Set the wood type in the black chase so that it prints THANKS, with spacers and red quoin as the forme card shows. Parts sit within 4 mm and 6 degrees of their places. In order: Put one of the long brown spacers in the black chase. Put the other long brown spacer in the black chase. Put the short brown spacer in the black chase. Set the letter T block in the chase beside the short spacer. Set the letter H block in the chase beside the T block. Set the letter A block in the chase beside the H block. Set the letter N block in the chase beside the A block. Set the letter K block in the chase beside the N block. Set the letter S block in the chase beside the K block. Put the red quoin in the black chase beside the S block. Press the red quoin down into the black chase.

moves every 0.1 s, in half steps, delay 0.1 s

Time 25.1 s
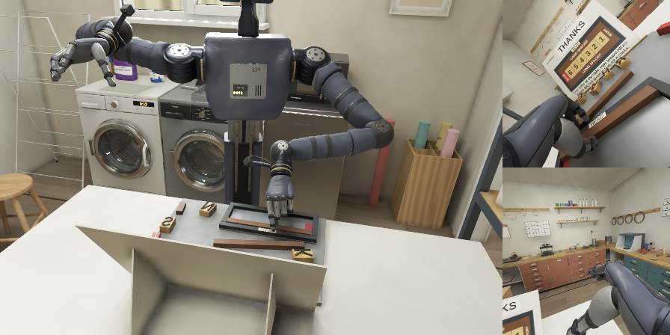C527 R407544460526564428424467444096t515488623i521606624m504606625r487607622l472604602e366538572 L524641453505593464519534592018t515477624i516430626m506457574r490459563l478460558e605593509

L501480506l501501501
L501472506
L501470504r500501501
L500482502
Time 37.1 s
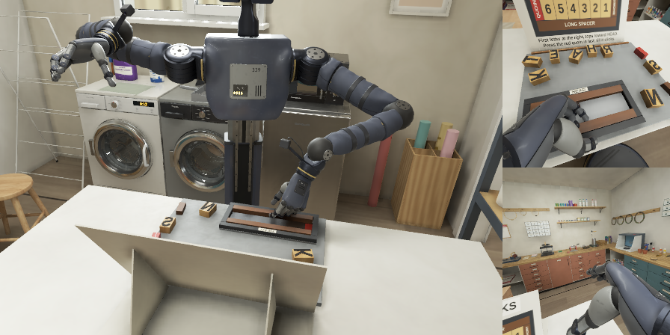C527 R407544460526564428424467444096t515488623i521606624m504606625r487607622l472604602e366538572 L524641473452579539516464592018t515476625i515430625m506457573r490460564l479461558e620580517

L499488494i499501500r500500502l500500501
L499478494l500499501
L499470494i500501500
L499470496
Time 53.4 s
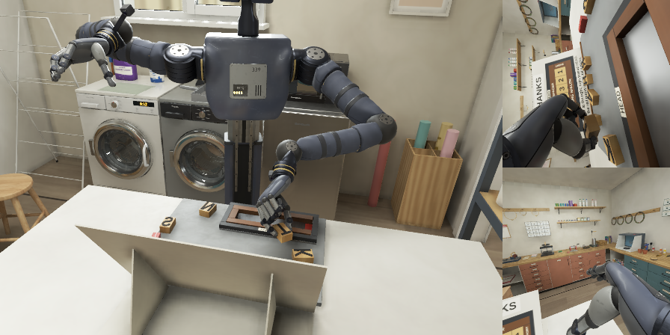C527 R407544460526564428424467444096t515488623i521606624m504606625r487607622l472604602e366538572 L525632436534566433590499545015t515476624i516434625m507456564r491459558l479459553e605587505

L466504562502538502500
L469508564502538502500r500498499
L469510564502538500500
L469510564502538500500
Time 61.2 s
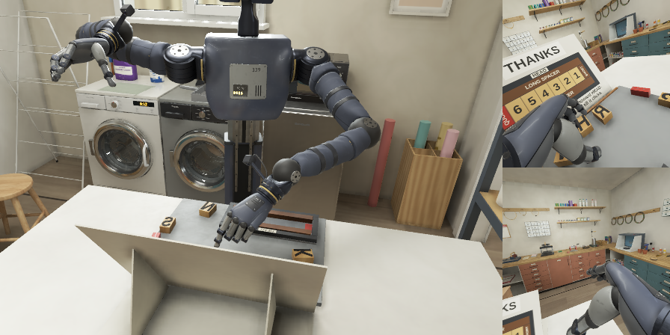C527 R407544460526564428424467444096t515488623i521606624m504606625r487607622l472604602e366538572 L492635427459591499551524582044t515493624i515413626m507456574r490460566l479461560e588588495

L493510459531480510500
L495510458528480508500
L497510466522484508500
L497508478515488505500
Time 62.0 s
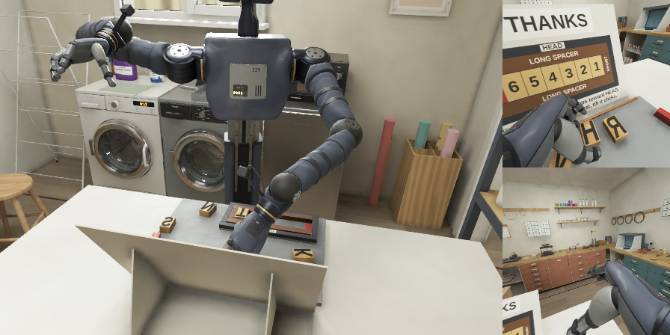C527 R407544460526564428424467444096t515488623i521606624m504606625r487607622l472604602e366538572 L490638415448584517532500595044t515493624i515413626m507456574r490460566l479461560e574588490

hold
hold
L500512502t500495500i500503500
L500522502498502500500t500494500i500504500
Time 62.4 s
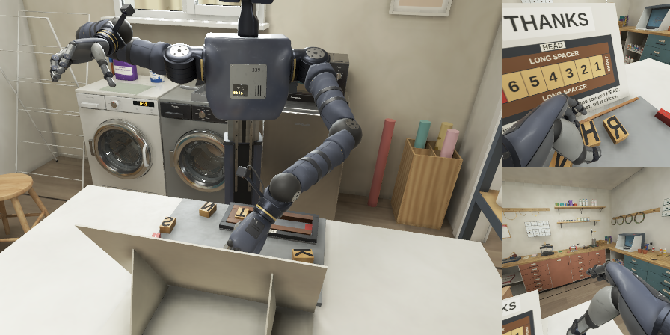C527 R407544460526564428424467444096t515488623i521606624m504606625r487607622l472604602e366538572 L490638415448584517531500595043t515493624i515413626m507456574r490460566l479461560e574588490

L500524502i500504500
L500520500t500496500i500504500
L500512500t500497500i500505500
L500504500t500497500
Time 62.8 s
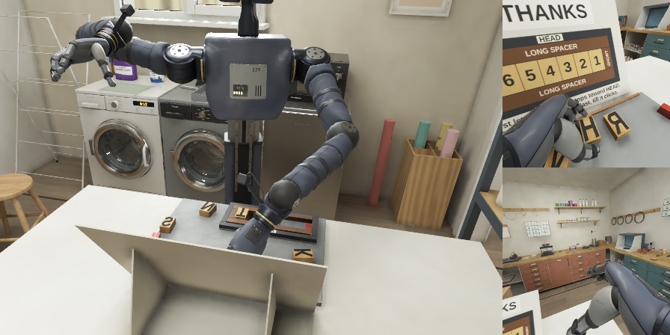C527 R407544460526564428424467444096t515488623i521606624m504606625r487607622l472604602e366538572 L490643415448584517532501595034t515487624i516419626m507456574r490460566l479461560e573590491

Lt500497500i500505500
Lt500496500i500505500
Lt500501500i499500500
L502492502t500493499i500507499m500500499r500500499l500500499
L503468505t501485498i501515497m500500497r500500497l500500497e519480494
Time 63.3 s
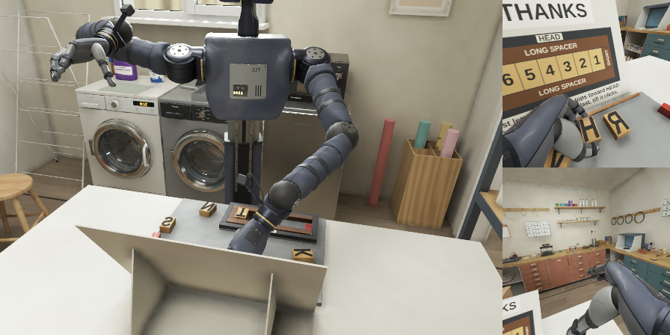C527 R407544460526564428424467444096t515488623i521606624m504606625r487607622l472604602e366538572 L490643415448584517532501595031t515485624i515422626m507456574r490460566l479461560e572591491

L508446517t501479497i502520496l501500497e540470496
L521450551502498500500t501480496m500500497r500500497
L536468584504494501500t501479496i502521496m500500497r500500497l501499497
L543482603504494501500m500500497
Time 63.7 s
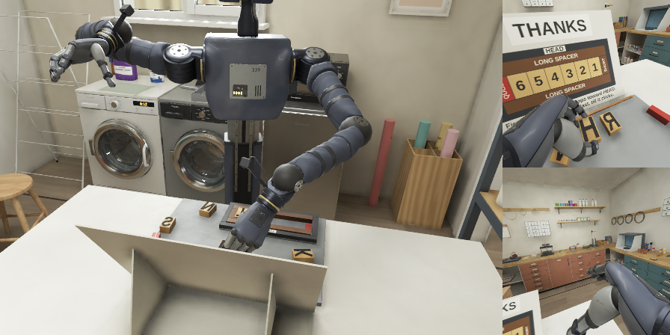C527 R407545460526564428424468444096t515488623i521606624m504606625r487607622l472604602e366538572 L493634422448584516530500595028t515483624i515424625m507456570r490460563l479461557e581586491

L543488605504494499500m500500497r500500497l500500498
L541496604504494499500m500500497r500500497l500500498
L541504604504496499500
L541512604504496499500m500500497r500499497l500499498e566510558
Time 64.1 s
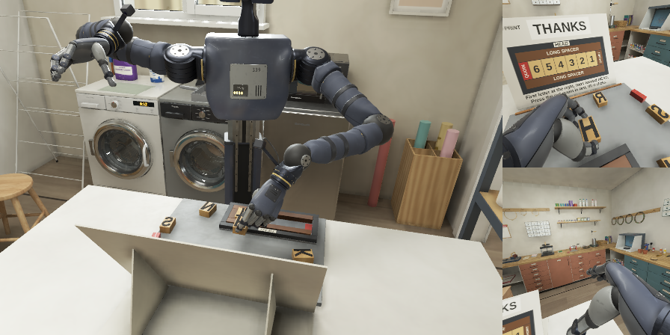C527 R407544460526564428424467444096t515488623i521606624m504606625r487607622l472604602e366538572 L502632445448584515525498597028t515483624i514424625m507456566r490460559l479461553e601588502

L539516598504496501500e557508557
L531514579504496501500
L522510555m500499498r499499499l500499499
L513506532
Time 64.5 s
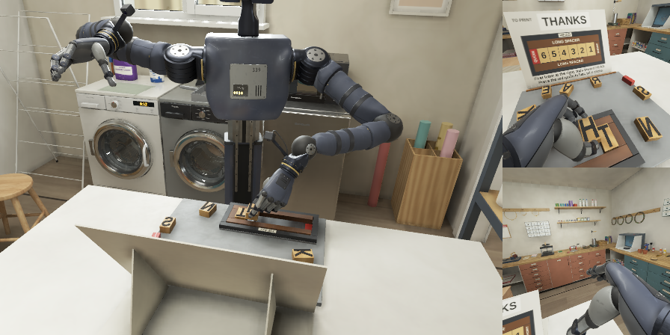C527 R407544460526564428424467444096t515488623i521606624m504606625r487607622l472604602e366538572 L510634464447583515522496598028t515483624i514424625m507456564r490459557l479460552e613590514

L505504515502500500500
L501502506r500498499l500499500
hold
hold
hold
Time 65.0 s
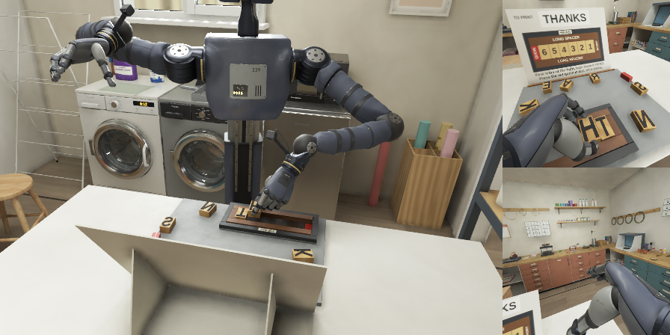C527 R407544460526564428424467444096t515488623i521606624m504606625r487607622l472604602e366538572 L511635467447583516522495598028t515483624i514424625m507455563r490457556l478458551e615591517

L497506497505502497500
L495510495510504492500
L495510497509504494500
L498510498t500479496i504521496
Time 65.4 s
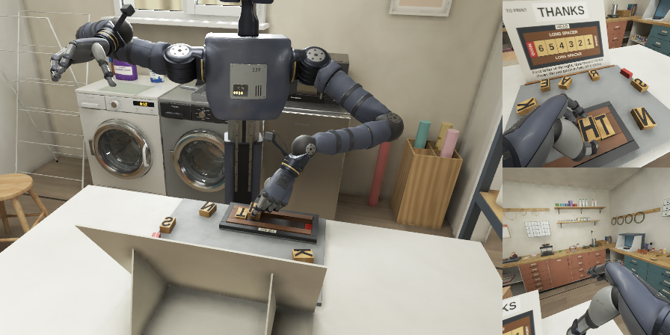C527 R407544460526564428424467444096t515488623i521606624m504606625r487607622l472604602e366538572 L510637466450584520523490597028t515483624i514424625m507455563r490457556l478458551e614590515

L500508498
L499504496
L498502492
L498502492498500500500
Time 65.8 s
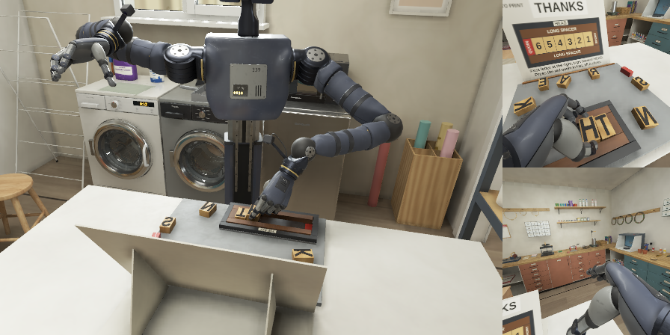C527 R407544460526564428424467444096t515488623i521606624m504606625r487607622l472604602e366538572 L510638466450584521524489597028t513483624i517424626m507455563r490457556l478458551e613590514

L499502496494500501500
L502502498488500503500
L502504502486500503500
L502506502486500503500
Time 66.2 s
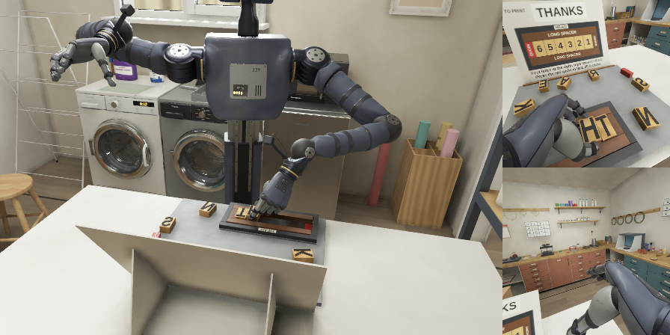C527 R407544460526564428424467444096t515488623i521606624m504606625r487607622l472604602e366538572 L510639465450585517524495597029t514485625i516426626m507455563r490457556l478458551e613591515

L498508502
L495508505496500501500
L493506506t502478496i501519496
L495504503
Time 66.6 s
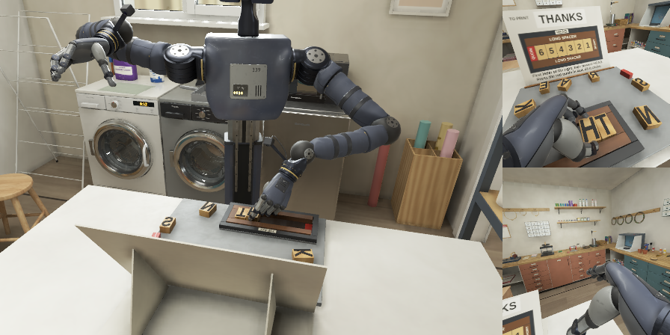C527 R407544460526564428424467444096t515488623i521606624m504606625r487607622l472604602e366538572 L509640466449585512523500597029t514484625i516425626m507455563r490457556l478458551e614594518

L497502503
hold
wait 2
L498502502500500502500t501489498i501510498
L498502502501500504500t500499500i500500501
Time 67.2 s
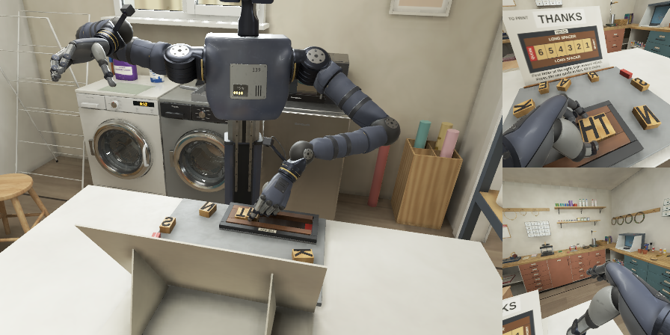C527 R407544460526564428424467444096t515488623i521606624m504606625r487607622l472604602e366538572 L509640466449585512524500597029t514484625i515425626m507455563r490457556l478458551e613594518

Lt500502500i500499500
Lt500503500i500498500
L498498500t500504500i501497499
L500492498t500508500i500492500m500501503r500501502l500501501
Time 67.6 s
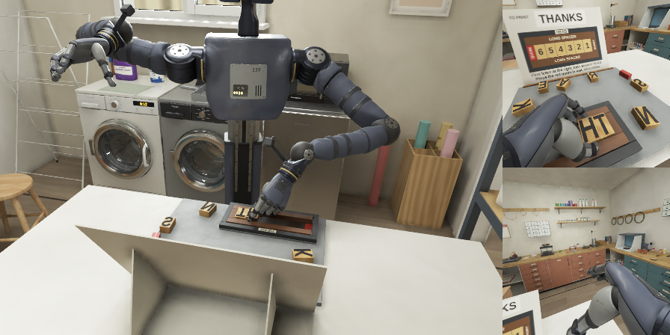C527 R407544460526564428424467444096t515488623i521606624m504606625r487607622l472604602e366538572 L509640466447584513523500597032t514486624i515422626m507455563r490457556l478458551e613595518

L500480490496502493500t500509500i500491500m500501507r500504504l501502505
L498476482491506486500t501505500m500501508r500501505l500501503e492476471
L494480471487508478500m500500506r500501503l501501505
L492490463484510473500m500500505r500499504l501501504
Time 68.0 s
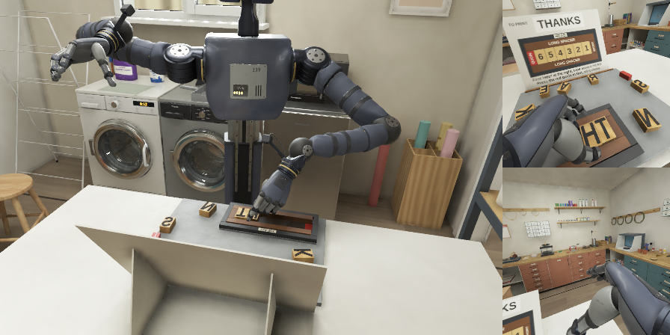C527 R407544460526564428424467444096t515488623i521606624m504606625r487607622l472604602e366538572 L509637465452587511526502597044t514494624i515413626m507457569r490459560l478460555e613592515

L492494461484512471500
L494494460483512469500r500500503l500500502
L494494460481510469500t500499500l500500501
L492494461481510469500r500500502
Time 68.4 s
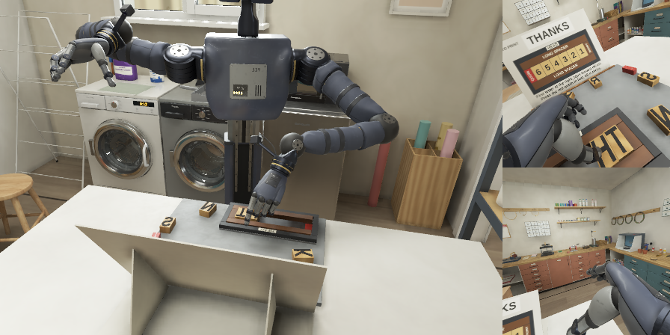C527 R407544460526564428424467444096t515488623i521606624m504606625r487607622l472604602e366538572 L508636456472596503534507594045t515494624i515412626m507457574r490459564l479461559e606588506

L492494463484512471500r500501501
L492494463484512471500r500501501
L494496462481510469500
L494498462481510469500e460476468
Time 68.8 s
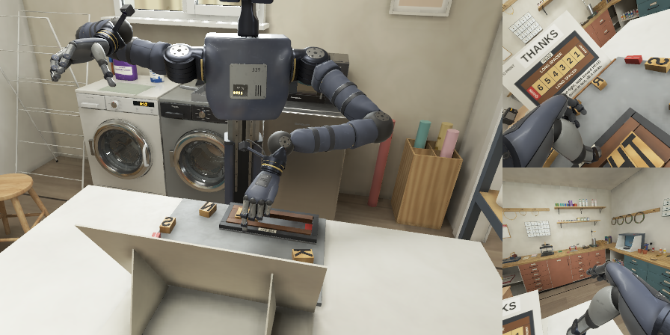C527 R407544460526564428424467444096t515488623i521606624m504606625r487607622l472604602e366538572 L507635447494600492544510589044t515494624i515412626m507457574r490460566l479461559e598584498

L494500460481512469500
L492502461482512471500
L492504463484510471500
L494506462483510469500
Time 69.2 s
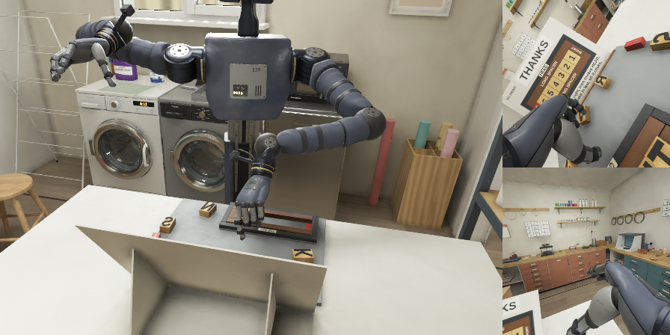C527 R407544460526564428424467444096t515488623i521606624m504606625r487607622l472604602e366538572 L506635438516596478554511583044t515494624i515412626m507457574r490460566l479461559e589580492

L494508462481512469500
L494508464482512471500
L494508464484512471500
L494510462484510471500
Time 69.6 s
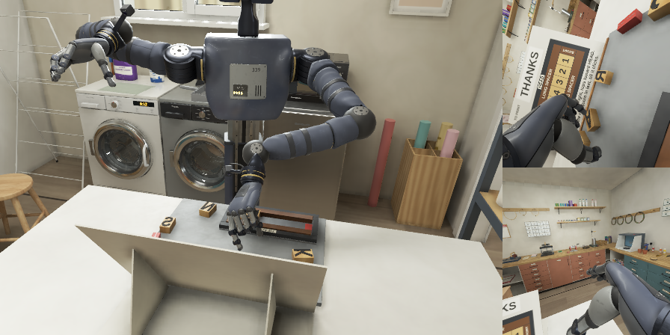C527 R407544460526564428424467444096t515488623i521606624m504606625r487607622l472604602e366538572 L506636429535587464563507577044t515494624i515412626m507457574r490460566l479461559e581578488

L494510462482510471500
L495510466482510473500e461492490
L497506474487508478500
L498504482491506486500
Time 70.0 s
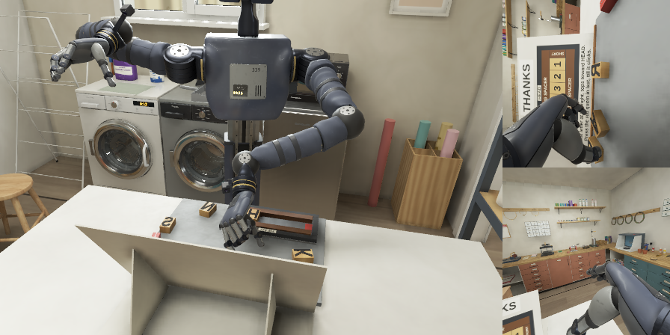C527 R407544460526564428424467444096t515488623i521606624m504606625r487607622l472604602e366538572 L505638420549572450570502572044t515494624i515412626m507457574r490460566l479461559e572577485

L500504490494504493500
L499502496497502497500
hold
L500500500
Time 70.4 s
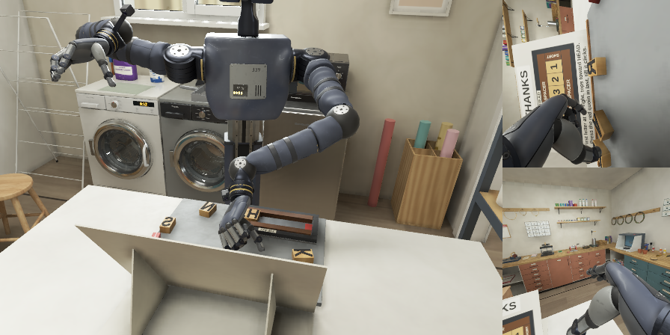C527 R407544460526564428424467444096t515488623i521606624m504606625r487607622l472604602e366538572 L505638417552566446572500569044t515494624i515412626m507457574r490460566l479461559e569576485

hold
hold
L502512500t500497500i500503500
L502524502500502500500t500496500
L500526502t500496500i500503500
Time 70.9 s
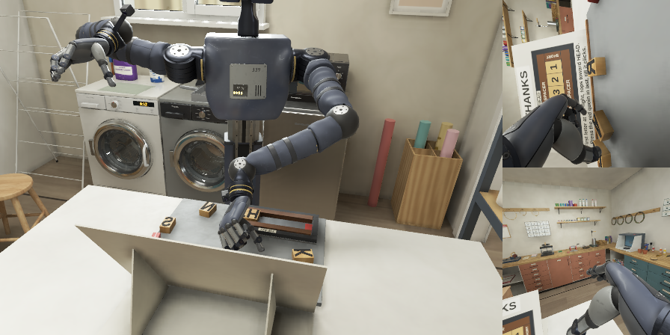C527 R407544460526564428424467444096t515488623i521606624m504606625r487607622l472604602e366538572 L505639417552565445572500569043t515493624i515413626m507457574r490460566l479461559e568577485

L500520500t500496500i500504500
L500512500t500496500i500504500
Lt500496500i500504500
Lt500497500i500504500
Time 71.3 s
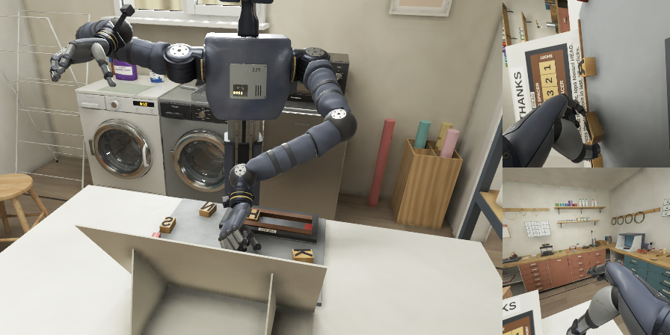C527 R407544460526564428424467444096t515488623i521606624m504606625r487607622l472604602e366538572 L505644417552565445573500569036t515488624i515418626m507457574r490460566l479461559e568580486

Lt500497500i500505500
Lt500497500i500505500
L500492500t500496500i500501500
L500466502500502500500t500494499i500507499
L503444505500506500500t501486498i501515497m500500497r500500497l500500498
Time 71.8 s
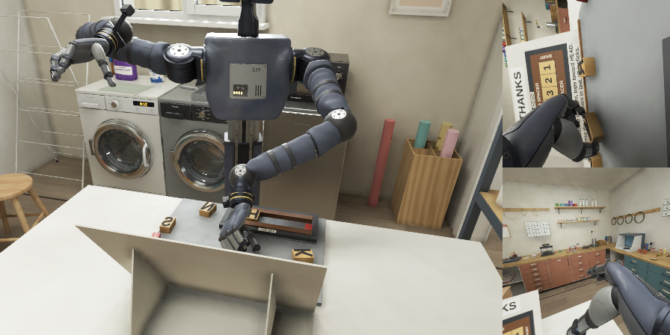C527 R407544460526564428424467444096t515488623i521606624m504606625r487607622l472604602e366538572 L505643418552565445573500569030t515485625i515422626m507457574r490460566l479461559e568579486

L505452515500520500500t501481496i502522495e544460497
L509472525500532500500i502520496m500500497r500500497l501500497
L512486526500536500500t501479496i503521496m500500497r500500497
L514492526500538502500m500500497r500500497l501499498
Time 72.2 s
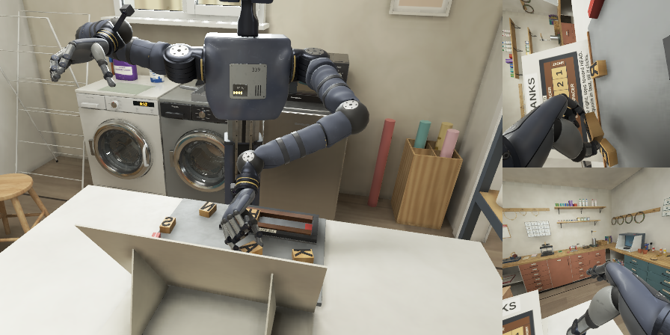C527 R407545460526564428424467444096t515488623i521606624m504606625r487607622l472604602e366538572 L506634420544565438581500558028t515483624i514424625m507457571r490460563l479461557e577572485

L512494526500538502500m500500497r500500497l500499498
L512496526500538502500
L512496526500538500500m500500497r500499497l500500498
L514496526500538500500
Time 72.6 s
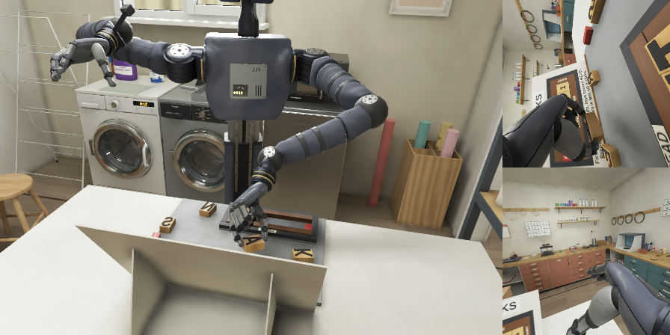C527 R407544460526564428424467444096t515488623i521606624m504606625r487607622l472604602e366538572 L508633426524566428595501533028t515483624i516424625m507457567r490460560l479460554e590569489

L514496526502538502500m500500497l500499498
L513496524502538502500e536470515
L511496524500538502500m500499498r499499499e529466512
L511496524500538502500e527468513
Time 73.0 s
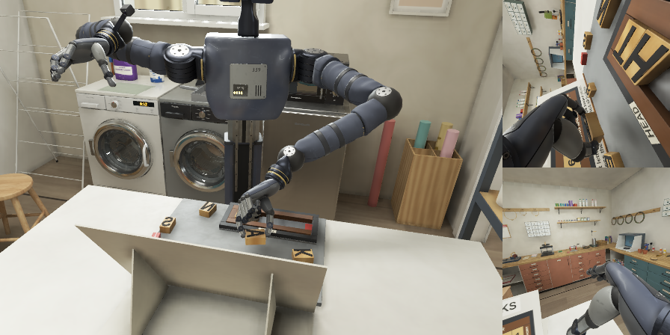C527 R407544460526564428424467444096t515488623i521606624m504606625r487607622l472604602e366538572 L510632431503566425600501504028t515484624i516424625m507456564r490459557l478459552e599564493

L511496524500538500500e523470511
L513496522500538500500m500499500r500499499l500499499
L513496522502538502500
L513498522502538502500
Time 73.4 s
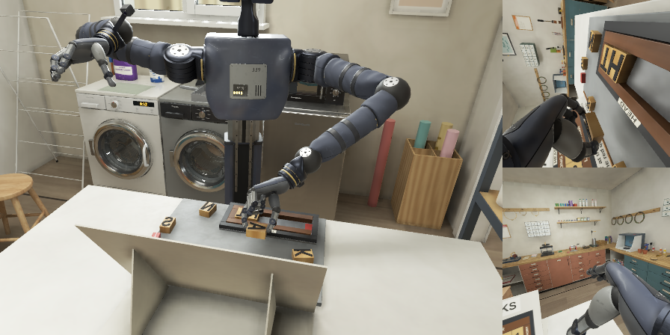C527 R407544460526564428424467444096t515488623i521606624m504606625r487607622l472604602e366538572 L511631437480565427597502476029t515484624i516424625m507455563r490458556l478458552e604558495

L511498522500538500500
L511500522500538500500
L510500520502538500500
L510500520502538502500
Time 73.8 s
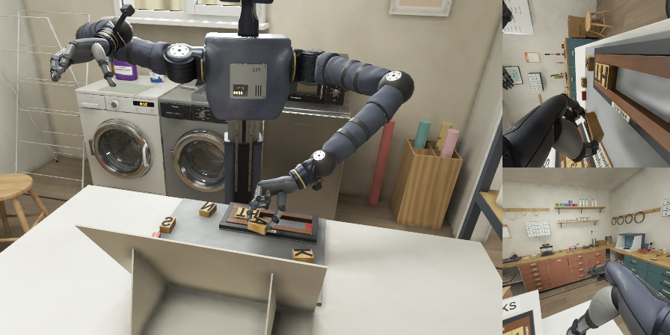C527 R407544460526564428424467444096t515488623i521606624m504606625r487607622l472604602e366538572 L513630442460565436586502449029t515484624i516424625m507455563r490458556l478458551e606554496

L509504523502538502500
L509506523500538500500
L510504520500538500500e481496488
L510504520502538500500
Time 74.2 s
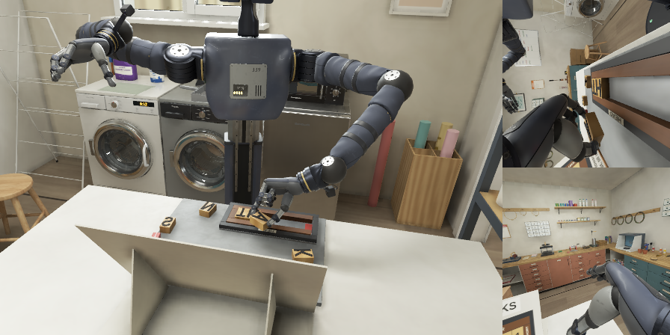C527 R407544460526564428424467444096t515488623i521606624m504606625r487607622l472604602e366538572 L514631447443566450568503427029t515484624i516424625m507455563r490458556l478458551e604554495

L509502521502538500500
L509504521502538500500
L508504519500538500500
L508504519500538500500e479518490
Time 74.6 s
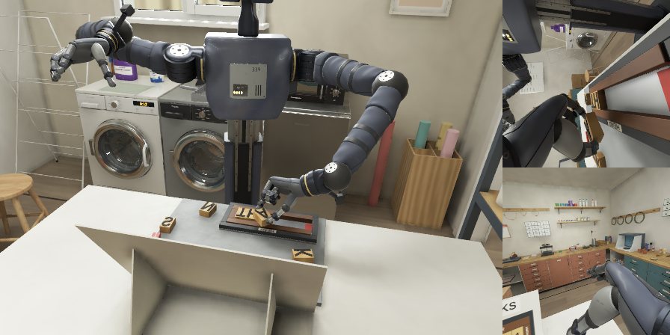C527 R407544460526564428424467444096t515488623i521606624m504606625r487607622l472604602e366537572 L516632453431566469544504410029t515484624i516424625m507455563r490458556l478458551e600554492

L507504521502538500500e477524489
L507506521502538500500e470518486
L506504519500538500500e466506485
L506506519500538500500e464506485
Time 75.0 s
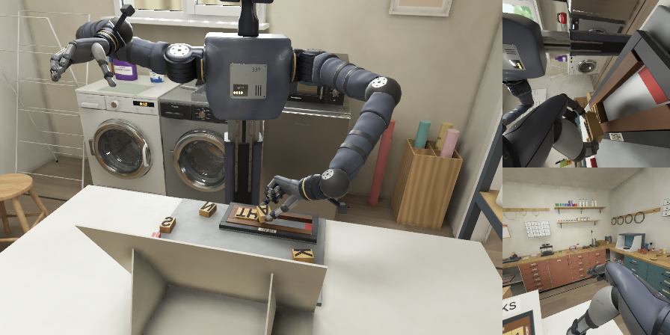C527 R407544460526564428424467444096t515488623i521606624m504606625r487607622l472604602e366538572 L518633458425566490517504401029t515484624i516424625m507455563r490458556l478458551e594558490

L506508519502536500500e462508486
L506510519502534500500
L505508515500528500500t503479496r500499500
L503506512500520500500
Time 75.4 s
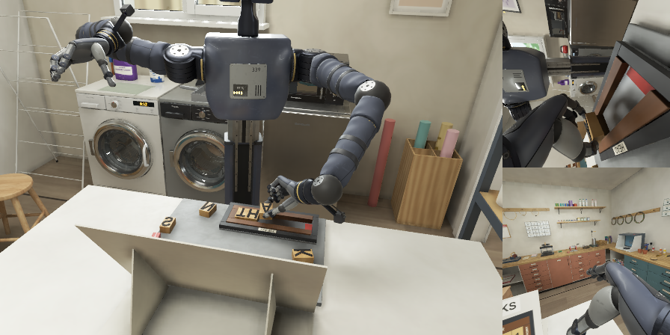C527 R407544460526564428424467444096t515488623i521606624m504606625r487607622l472604602e366537572 L519634463425565511489505401029t515484624i516424625m507455563r490458556l478458551e587559486

L502504508500512500500
L501504504500506500500
L500502500500502500500
L500500500
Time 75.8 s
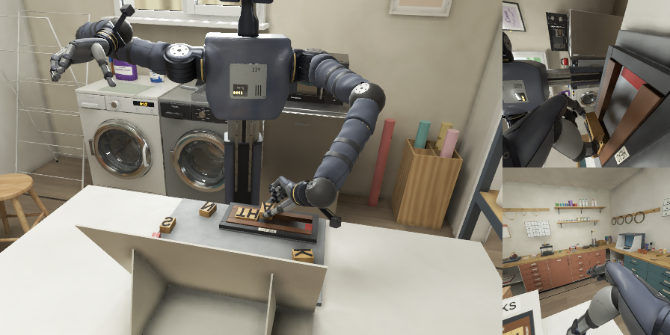C527 R407544460526564428424467444096t515488623i521606624m504606625r487607622l472604602e366537572 L520635465427565519479505402029t516484624i516425625m507455563r490457556l478458551e584561485

hold
hold
L500504500506502499500
L498510498508504498500
L496512499506502499500
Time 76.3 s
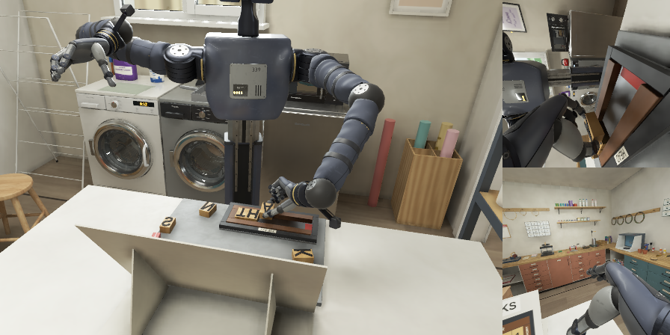C527 R407544460526564428424467444096t515488623i521606624m504606625r487607622l472604602e366537572 L520636465427565521478507403029t516484624i516425625m507455563r490457556l478458551e582562485

L498510498t500479496
L500508498
L501506496
L499502494
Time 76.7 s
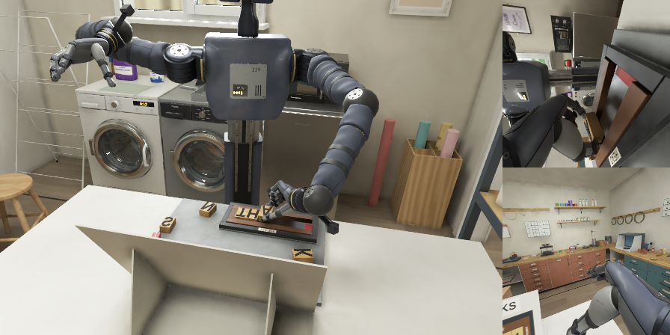C527 R407544460526564428424467444096t515488623i521606624m504606625r487607622l472604602e366537572 L519638464428565523477509403029t516484624i516424625m507455563r490457556l478458551e580564485

L498500492
L499500496494500501500
L500502500488500503500
L502504502486500503500
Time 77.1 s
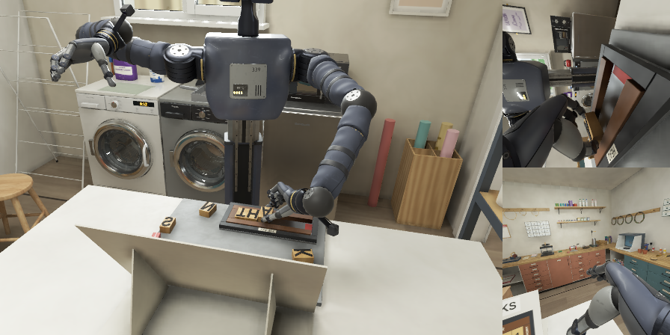C527 R407544460526564428424467444096t515488623i521606624m504606625r487607622l472604602e366537572 L519639464428565522477508403028t515483624i515424626m507455563r490457556l478458551e579565484

L500506502486500503500
L499508504490500502500e520502506
L497508505e513514505
L495508505e502512502
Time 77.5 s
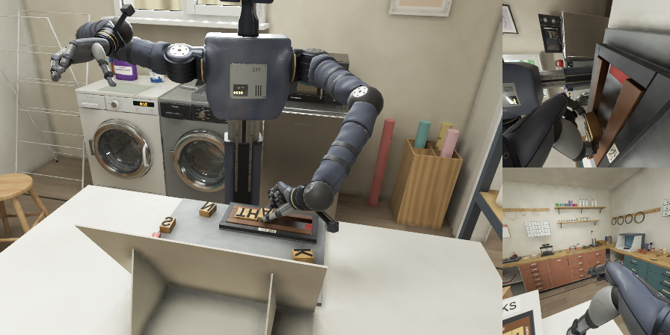C527 R407544460526564428424467444096t515488623i521606624m504606625r487607622l472604602e366538572 L519640464426566517477499403029t515483624i515424626m507455563r490457556l478458551e583563485

L495504503
hold
hold
L498500502501500504500t501490498i501511498
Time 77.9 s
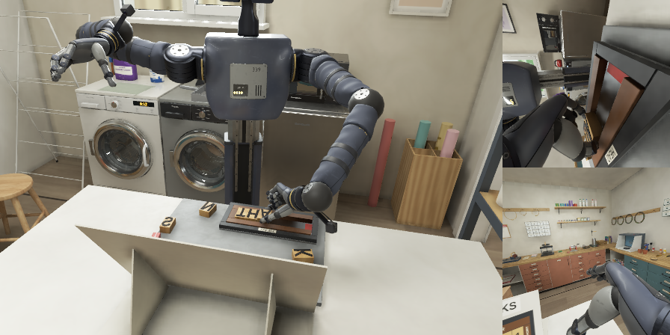C527 R407544460526564428424467444096t515488623i521606624m504606625r487607622l472604602e366537572 L518641465426566516477499403029t515483624i516424626m507455563r490457556l478458551e584565486

Lt500499500i500500501
L498500500503500503500t500501500i500498500
Lt500502500i500497500
L498496500t500503500i500497499
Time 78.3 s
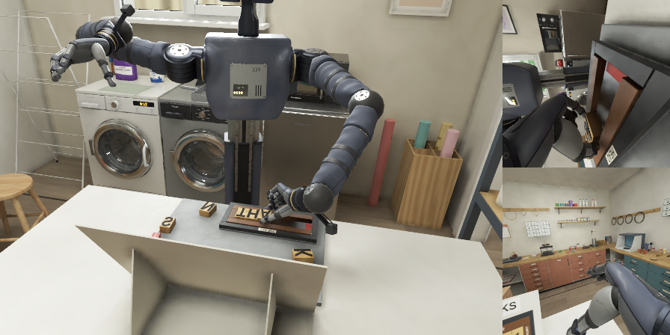C527 R407544460526564428424467444096t515488623i521606624m504606625r487607622l472604602e366537572 L518641465425564517477499403032t516485624i515422626m507455563r490457556l478458551e584565486

L498490502t500506500i500494500m500501503r500501502l500501501
L493480504500492498500i500495500m500502507r500500504l501502504
L483476508501482496500m500502507r500501504l500501503
L472480512503474495500t499501500m500500506r500502506l501502505
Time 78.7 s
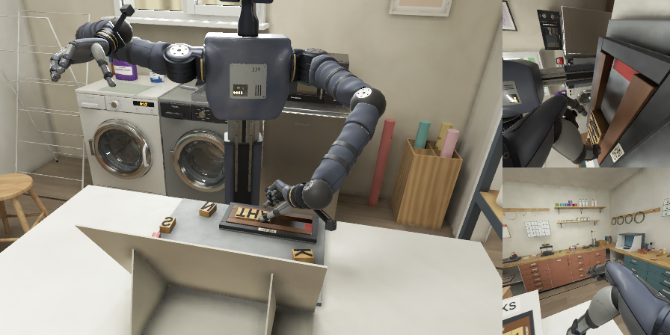C527 R407545460526564428424467444096t515488623i521606624m504606625r487607622l472604602e366537572 L516638465425564514481499402039t516490624i515416626m507457568r490458559l478459553e585564486

L465486516503466493500m500500504r500502505l500500503
L461490517505464493500m500500503r500501504l500500503
L462490514505464493500l500500502
L462492514505462493500r500500502e520478508
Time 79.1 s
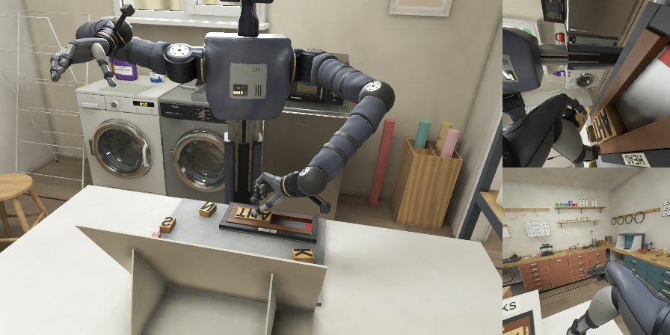C527 R407544460526564428424467444096t515488623i521606624m504606625r487607622l472604602e366537572 L508635468427568497506503400040t515491624i515415626m507457573r490460565l478460558e591560488

L463492516503462495500e515480505
L461492517503464495500l501501501
L461494517505464493500m500500501
L460494515505464493500
